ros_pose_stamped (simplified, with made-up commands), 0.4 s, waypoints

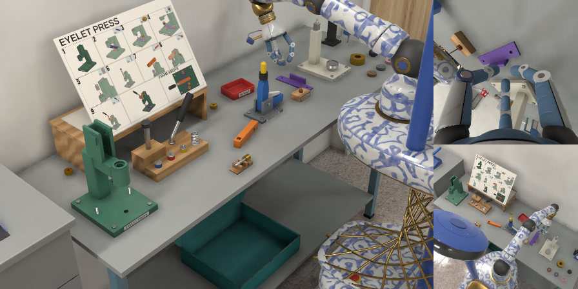R 565 -84 65, -50 0 -87, 44 -86 -25, 21, tips 0 -21 146, 15 9 146, -15 8 145. Base. Camera -583 1507 1033, 57 -60 -56, -74 -67 -2
pose: {position: {x: 0.5647, y: -0.0835, z: 0.0647}, orientation: {x: -0.933, y: -0.252, z: 0.249, w: 0.069}}
gripper: {position: 0.0215}
thumb: {thumb_x: 0.0000, thumb_y: -0.0210, thumb_z: 0.1457}
index: {index_x: 0.0154, index_y: 0.0088, index_z: 0.1456}
middle: {middle_x: -0.0153, middle_y: 0.0085, middle_z: 0.1451}
base: {forward: 0.0000, left: 0.0000, turn_left: 0.000}

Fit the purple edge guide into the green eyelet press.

pose: {position: {x: 0.5648, y: -0.0837, z: 0.0625}, orientation: {x: -0.933, y: -0.254, z: 0.247, w: 0.068}}
gripper: {position: 0.0266}
thumb: {thumb_x: 0.0000, thumb_y: -0.0212, thumb_z: 0.1468}
index: {index_x: 0.0184, index_y: 0.0108, index_z: 0.1464}
middle: {middle_x: -0.0184, middle_y: 0.0108, middle_z: 0.1465}
base: {forward: 0.0002, left: -0.0005, turn_left: 0.000}
